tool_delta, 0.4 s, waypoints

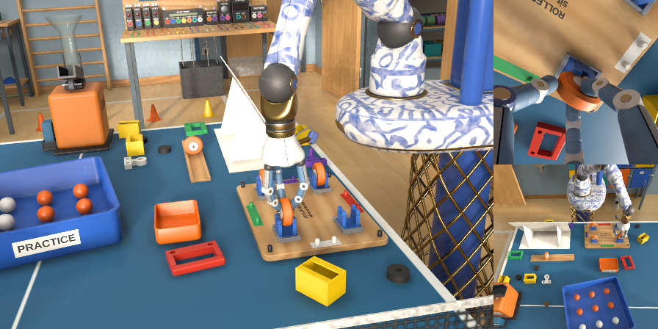R 57 471 961, 3 100 1, 18 0 -98, 26, tips 0 -30 147, 15 6 149, -16 6 149. Base. Camera 566, -2 37 93, 100 5 0

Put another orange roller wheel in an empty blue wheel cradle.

R499500517500500500485t500499500i488498496m512498496 B500500500
